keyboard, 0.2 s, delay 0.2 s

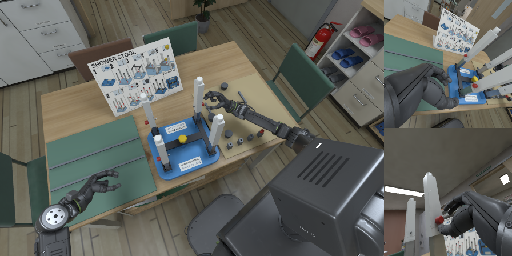R 84 749 531, -94 -1 -33, -20 -76 61, 32, tips 12 17 104, 20 61 105, 5 61 105, -8 34 51, -19 33 46. L -250 686 158, 86 44 26, 44 -39 -81, 36, tips 13 -15 104, 19 -63 106, 5 -64 105, -8 -34 55, -18 -33 50. Base. Camera 1683, 2 88 47, 100 -2 0

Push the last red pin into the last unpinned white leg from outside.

R> d17 f1 w7 i3 l8 x2 L> x1
